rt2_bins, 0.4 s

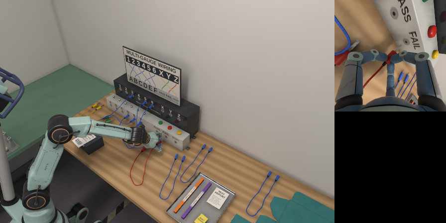R 607 -239 45, 65 0 -76, 38 -86 33, 11, tips 0 -16 132, 9 5 129, -12 8 133. Base. Camera -168 -976 1186, 58 50 -65, 64 -77 -3

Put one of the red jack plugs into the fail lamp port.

0 139 126 130 128 128 128 255 128 129 127 128 128 128 129 127 127 128 128 128
